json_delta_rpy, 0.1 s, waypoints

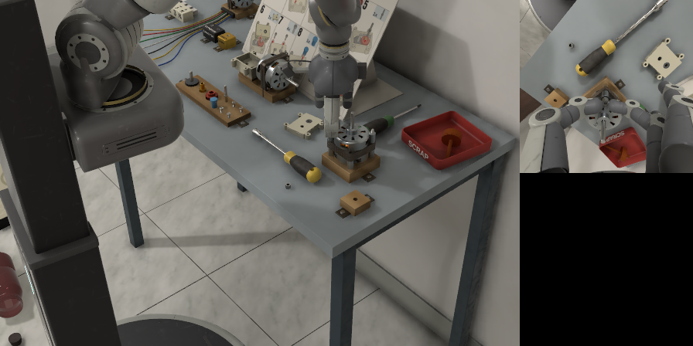R 507 -9 102, 0 0 -100, 55 83 0, 8, tips 0 -18 158, 30 96 176, 0 13 160, -30 97 176. Camera -217 -1133 1046, 34 70 -62, 88 -47 -4

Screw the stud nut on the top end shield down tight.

{"arm": {"position": {"x": -0.3, "y": 0.1, "z": -1.0}, "rotation": {"roll": 0.0, "pitch": 0.0, "yaw": 25.0}, "grip": 0.06, "thumb": {"thumb_x": 0.0, "thumb_y": 1.1, "thumb_z": 0.1}, "index": {"index_x": 0.0, "index_y": 19.0, "index_z": -11.0}, "middle": {"middle_x": 0.0, "middle_y": 1.4, "middle_z": 0.0}, "ring": {"ring_x": 0.0, "ring_y": 17.0, "ring_z": -10.0}}}
